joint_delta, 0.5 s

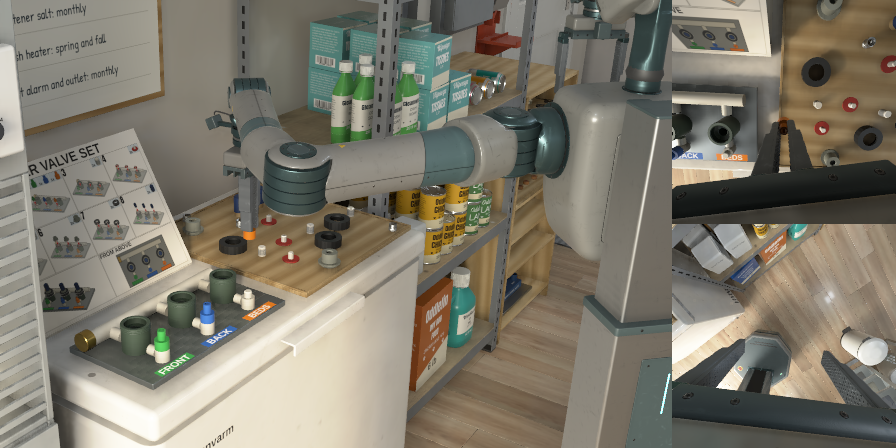R joints 112 35 -81 110 -65 103 -101, 503 -140 1162, 0 0 -100, 0 -100 0, 128. L joints 92 112 -85 113 92 -96 56, 282 677 966, 1 0 -100, 82 -57 1, 12. Torso joints 672. Base. Camera -1382 915 1691, 89 -22 -40, -23 -97 4

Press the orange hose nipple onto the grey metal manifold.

R501499500497500501499500 L502663509534503487372488 T498 B500500500
